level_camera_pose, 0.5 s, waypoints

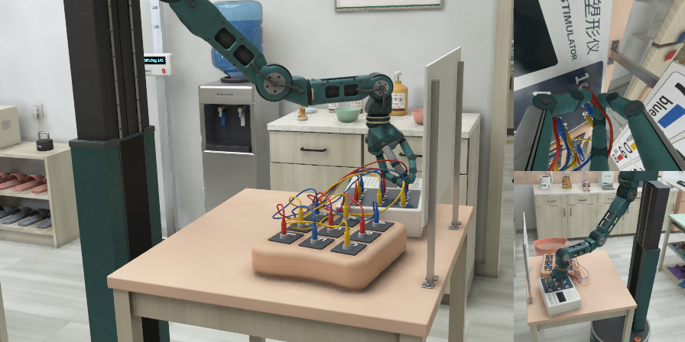R 356 439 1620, 41 76 -50, 48 -65 -59, 5, tips 0 -21 151, 5 3 153, -6 3 153. Base. Camera 552, -1 24 97, 100 4 0
R589610655541576450548435441005t500500500i500500500m500500500 B500500500

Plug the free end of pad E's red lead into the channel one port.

R589614654541576450548435441011t500513494i479488485m519489486
